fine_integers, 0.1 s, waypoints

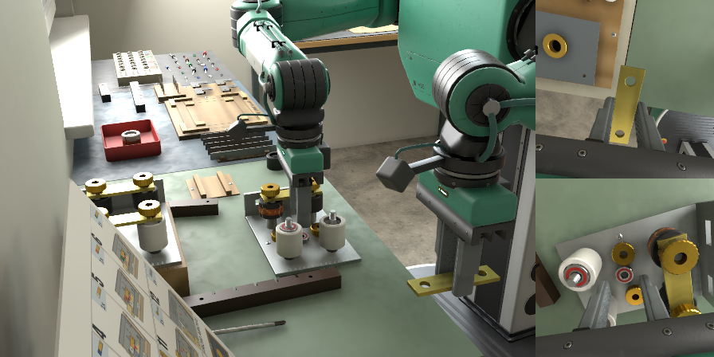R 538 198 55, 0 0 -100, -19 -98 0, 36. L 496 518 123, 0 0 -100, -10 -99 0, 25. Base. Camera 879 964 504, -32 -85 -42, -93 37 -3
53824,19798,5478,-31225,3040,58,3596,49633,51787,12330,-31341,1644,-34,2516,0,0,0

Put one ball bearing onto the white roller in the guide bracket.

53810,19803,2211,-31233,3156,-74,3596,49624,51750,12379,-31312,1580,-34,1688,1,-4,-3
